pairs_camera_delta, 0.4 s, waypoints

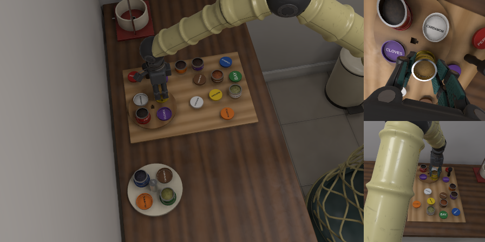R -81 -119 1533, 6 49 87, -17 -85 50, 45. Base. Camera 1341, -5 -50 -87

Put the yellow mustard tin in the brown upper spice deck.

position x=+0 y=+9 z=+17 rotation rx=+0.0 ry=-0.1 rz=+0.0 grip=-14 | base forward=+0 left=+0 turn_left=+0.0
